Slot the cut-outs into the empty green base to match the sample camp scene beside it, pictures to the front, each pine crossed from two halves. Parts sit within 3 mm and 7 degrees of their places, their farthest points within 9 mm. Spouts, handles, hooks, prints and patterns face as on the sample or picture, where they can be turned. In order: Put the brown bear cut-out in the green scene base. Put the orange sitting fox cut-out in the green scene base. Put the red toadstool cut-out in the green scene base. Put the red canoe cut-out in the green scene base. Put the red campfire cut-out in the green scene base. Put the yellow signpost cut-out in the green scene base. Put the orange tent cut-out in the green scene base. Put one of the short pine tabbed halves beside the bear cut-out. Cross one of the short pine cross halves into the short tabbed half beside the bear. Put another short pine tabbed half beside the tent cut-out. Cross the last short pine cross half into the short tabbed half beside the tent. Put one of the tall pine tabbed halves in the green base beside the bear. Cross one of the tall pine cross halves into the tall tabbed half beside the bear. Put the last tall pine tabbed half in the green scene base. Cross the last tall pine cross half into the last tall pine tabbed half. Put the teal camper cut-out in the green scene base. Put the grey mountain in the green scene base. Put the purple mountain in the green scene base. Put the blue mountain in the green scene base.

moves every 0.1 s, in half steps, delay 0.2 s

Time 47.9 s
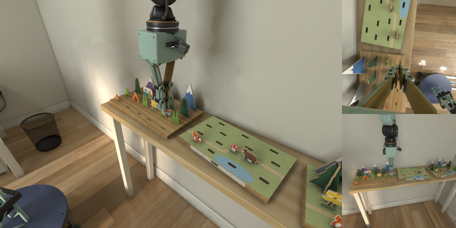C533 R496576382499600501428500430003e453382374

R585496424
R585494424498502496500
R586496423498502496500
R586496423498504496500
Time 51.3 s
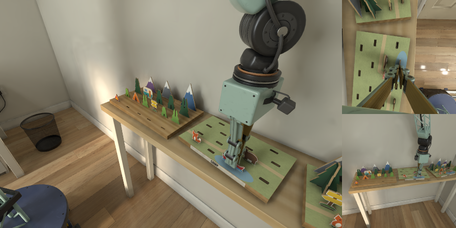C533 R545595338501600500424501434003e470419342

hold
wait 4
R501500498
hold
hold
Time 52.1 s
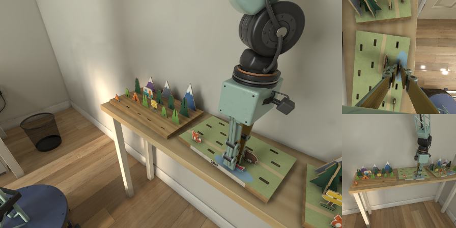C533 R545595338501600500424501434016e470419342

hold
R500488500
R500474500
R499448502
R494432506
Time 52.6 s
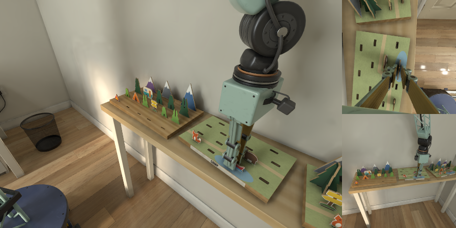C533 R545594338501600500424501434016e470418342

R476428521
R455438539
R437462558501498503500
R422482571
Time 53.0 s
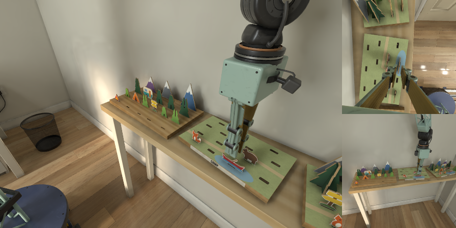C533 R543582339502600500424501434016e466407343

R416496578500498504500
R413498579
R416498578500498504500
R414500577
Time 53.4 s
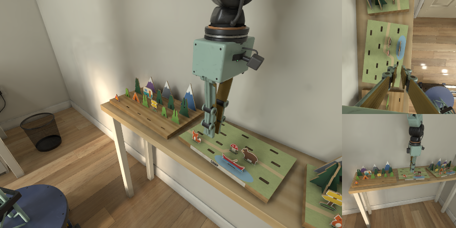C533 R528576353502600500425501434016e461394352

R414498577501498503500
R414498577502496504500
R416498578
R417498577501498505500
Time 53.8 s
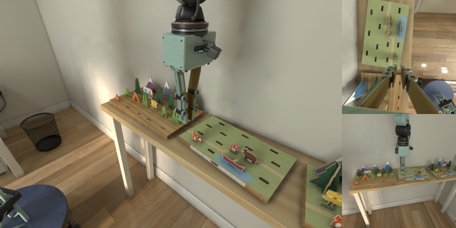C533 R511576369502600499426501433016e457386365

R414500577500498504500
R416498578501496503500
R417498577
R415498576502496504500
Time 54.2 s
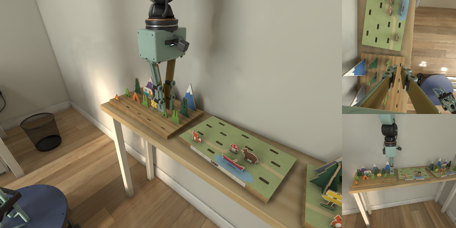C533 R493575385502600499427501431016e451380378

R415498576
R417498577
R417498577501498503500
R417498577
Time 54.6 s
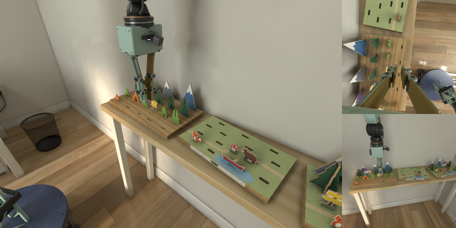C533 R475575401502600500429501430016e445376392

R417498577501496503500
R415498576
R417502577
R418506575501498503500
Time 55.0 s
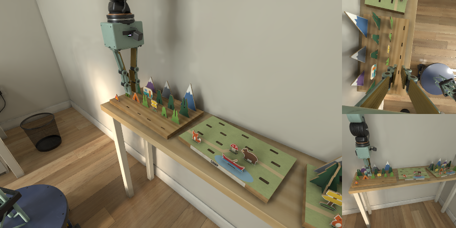C533 R458574417502600500430501429016e437373408

R426520568
R438534556
R462544534499500502500
R485544514
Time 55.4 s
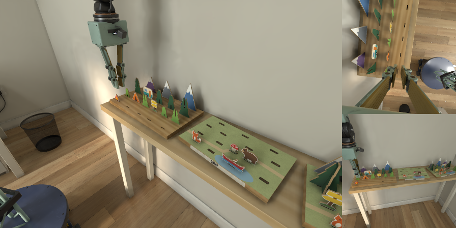C533 R441576433501600500431501428016e429374425

R500532504
R503518502
hold
hold
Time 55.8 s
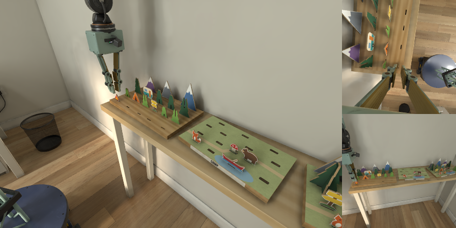C533 R436584437500600500431500428016e429382433

R500500500
hold
R500502500
R500512500
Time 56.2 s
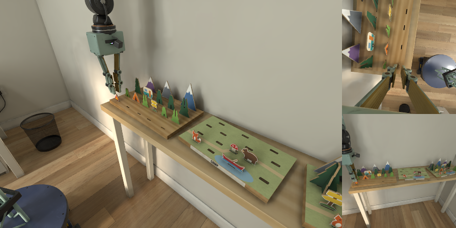C533 R436585437500600500431500428016e429382433

R500522500
R500534500
R500536500
R500530500
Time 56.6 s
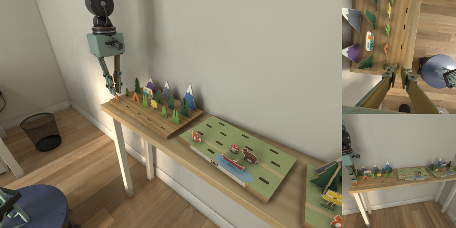C533 R436587437500600500431500428016e430385433

R500522500
hold
hold
R500500500
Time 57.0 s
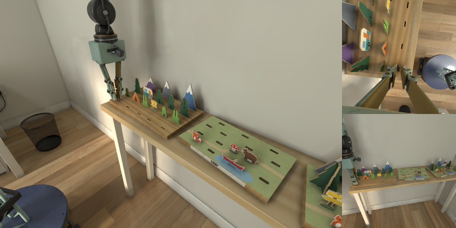C533 R436593437500600500431500428016e433391435

hold
hold
hold
R500500500500500500484
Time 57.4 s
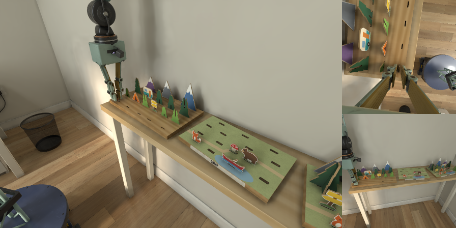C533 R436594437500600500431500428016e433391435

hold
hold
hold
hold
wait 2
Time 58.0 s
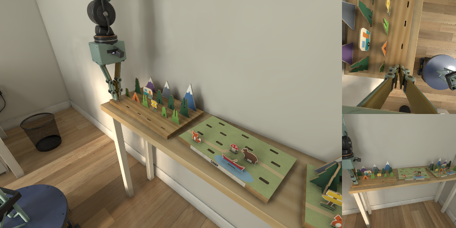C533 R436594437500600500431500428003e433391435

hold
R500488500
R500472500
R505448496
R511430488
R533428471
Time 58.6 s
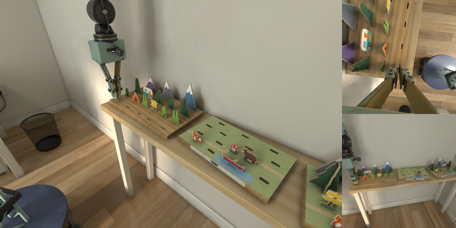C533 R436591437500600500431500428003e432389435

R555440453
R576466435499502502500
R586486427
R589498422500502500500
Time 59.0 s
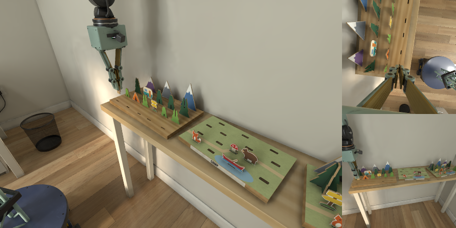C533 R442577432500600500431501428003e430376424

R589500422
R587498421499504497500
R588498419
R588498419498504496500
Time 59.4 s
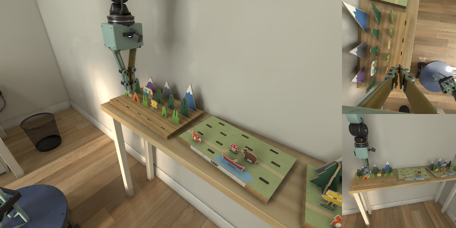C533 R460575417499600501430500428003e439375406

R587498421
R589498422498504496500
R589498422
R589500422497504498500
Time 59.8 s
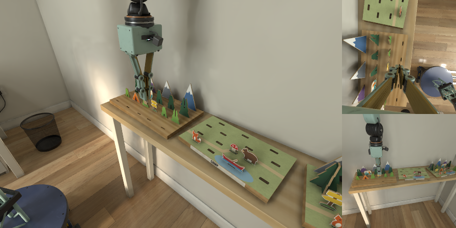C533 R478575400499600501428500430003e447377390

R586500423
R588500424498504496500
R588498424
R589498422
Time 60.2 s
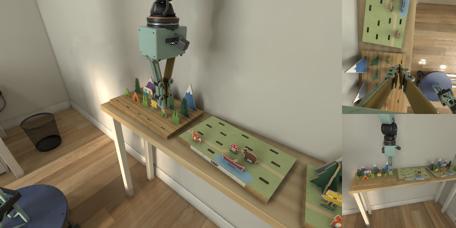C533 R496575384498600501427499432003e452381376

R589500422499502497500
R588500424
R587504425498504496500
R578518432
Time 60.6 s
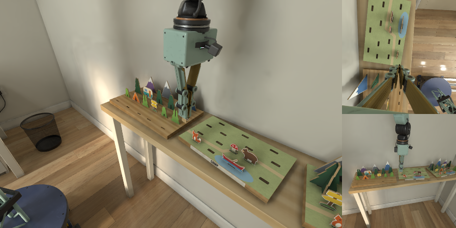C533 R515574368498600501426499433003e457387363

R566534441
R542546464
R518546485
R505534499
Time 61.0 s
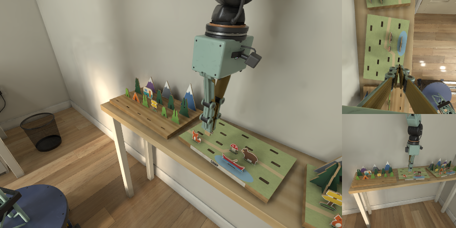C533 R531577354498600501425499434003e463397352

R499520502
R498508503
hold
hold
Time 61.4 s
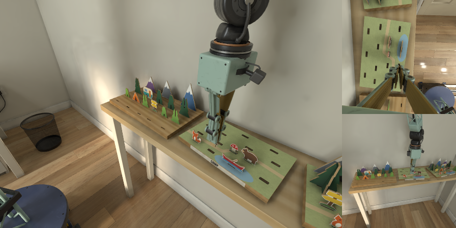C533 R533584352500600500425500434003e465403351

hold
R502510501
R502522501
R500530500
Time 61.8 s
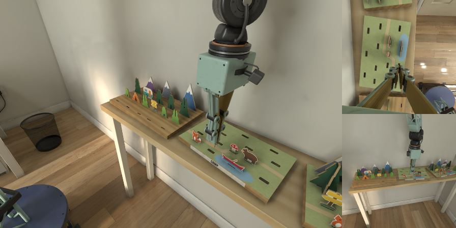C533 R533585352500600500425500434003e465403352

R500528500
R500524500
R500524500
R500524500
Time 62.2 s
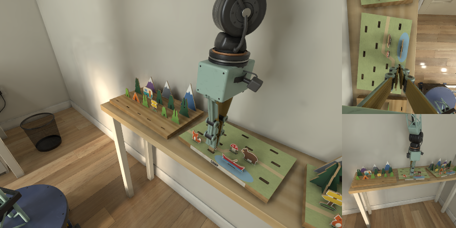C533 R533590352500600500425500434003e467408352

R500532500
R500516500
R500502500
R500500500
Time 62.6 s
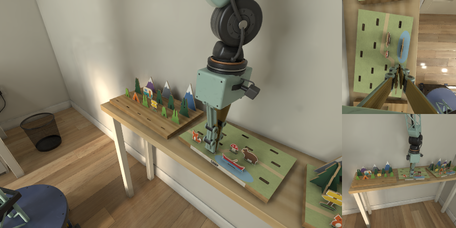C533 R533594352500600500425500434003e468411352

hold
hold
R500500500500500500510
hold
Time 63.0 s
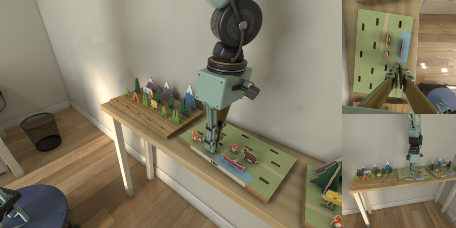C533 R533594352500600500425500434003e468411352

hold
hold
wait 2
R500490500
R500478500
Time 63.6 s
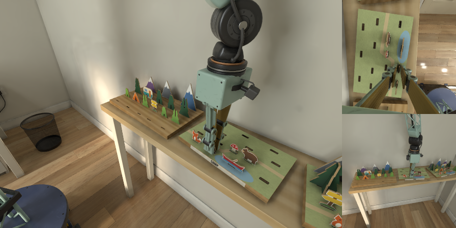C533 R533594352500600500425500434016e468411352

R500454500
R494438506
R479432525
R462440545
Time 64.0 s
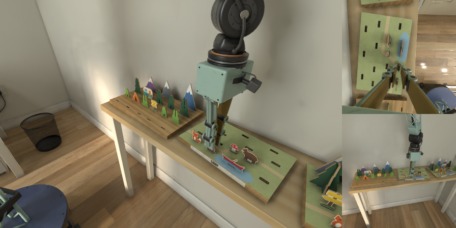C533 R533588352500600500425500434016e467407352

R449456565499498502500
R439468578501496503500
R433480584501496503500
R432486586501496503500
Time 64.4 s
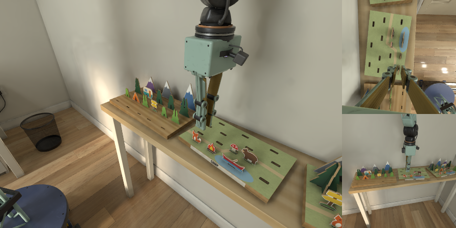C533 R525576362501600500425501434016e461394358

R433490584501496503500
R432492583501494503500
R432492583
R431490585501496503500
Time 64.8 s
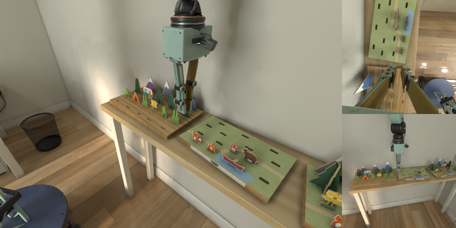C533 R511573380501600500427501432016e456385370

R432492586502496504500
R433492584502496504500
R434494582502496504500
R437500577501496503500
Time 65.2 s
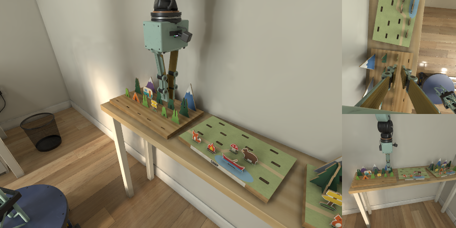C533 R496571397502600500429501429016e450379384

R450516563
R465534545
R483546522
R493544508
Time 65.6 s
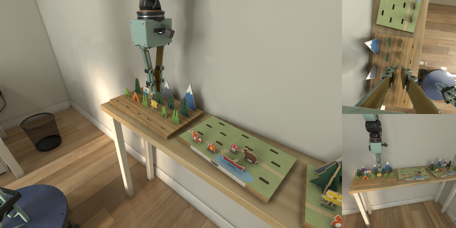C533 R484573412501600499431500428016e444377397

R500528500
R501514498502500501500
R500506500
hold
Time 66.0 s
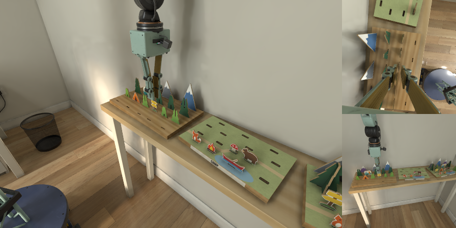C533 R483580414500600500431500428016e447384401

hold
hold
R501510498
R500524500
R500538500
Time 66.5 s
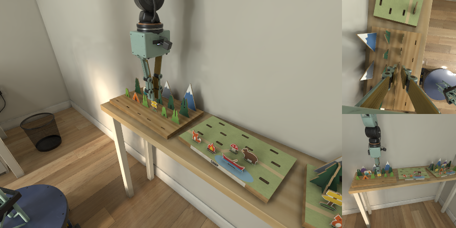C533 R483581414500600500431500428016e448384401

R500544500
R500538500
R500524500
R498510499
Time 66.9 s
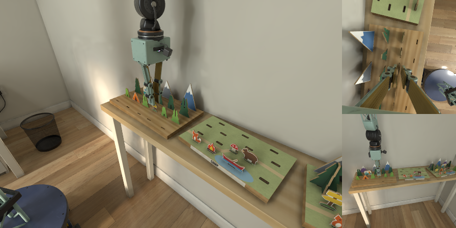C533 R483588414500600500431500428016e451390402

hold
hold
hold
R500500500500500500484
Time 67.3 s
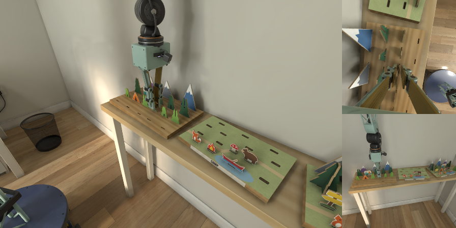C533 R483591414500600500431500428016e452393402

hold
hold
hold
hold
hold
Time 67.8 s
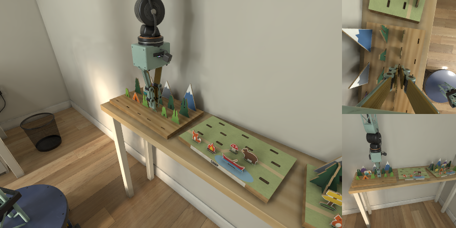C533 R483591414500600500431500428003e452393402

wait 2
R500490500
R500476500
R504454498
R511438493
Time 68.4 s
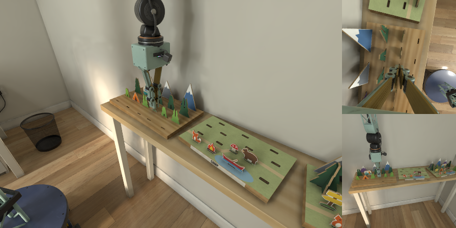C533 R483590414500600500431500428003e452393402

R529430478
R546434460
R564448445501504503500
R574464436
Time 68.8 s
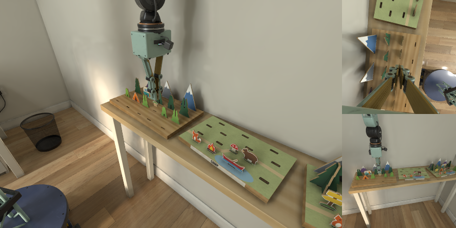C533 R485579412501600500431501428003e448383398

R581480431500506500500
R582488430498506499500
R583492428498506496500
R583498428498506496500
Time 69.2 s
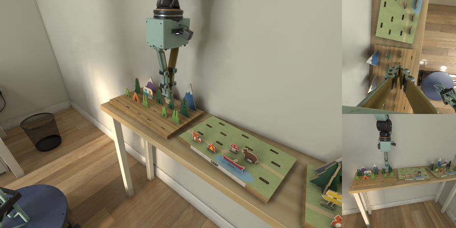C533 R500570399499600501429500430003e450380385

R580508429498506496500
R578518432499506497500
R565532443
R550544457
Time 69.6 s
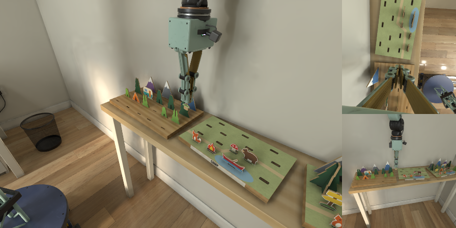C533 R517570384498600501426499433003e455386374

R529550478
R511542493
R500530500
R497518501
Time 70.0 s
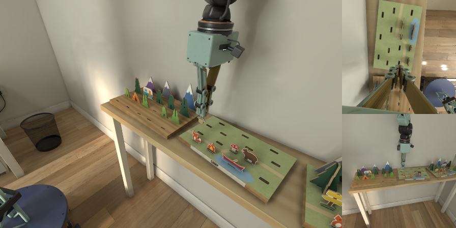C533 R528577375498600501425499434003e462396367

hold
hold
hold
R499512502
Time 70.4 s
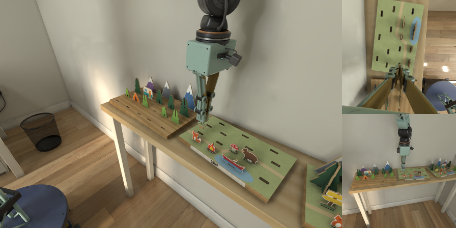C533 R528582375500600501425500434003e463399367

R497524501
R498530499
R500528500
R500526500
